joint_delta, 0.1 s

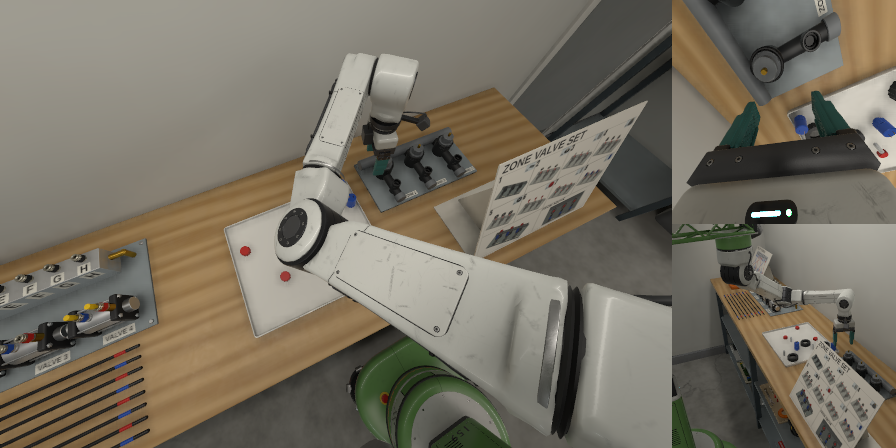R joints -36 53 79 89 -53 -98 -117, 797 -118 117, 0 0 -100, -94 34 0, 73. Torso joints 594. Base. Head -28 68. Camera 493 169 630, 33 -18 -93, -47 -88 0

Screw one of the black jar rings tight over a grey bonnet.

R419503519523492500551500 B500500500 E500499
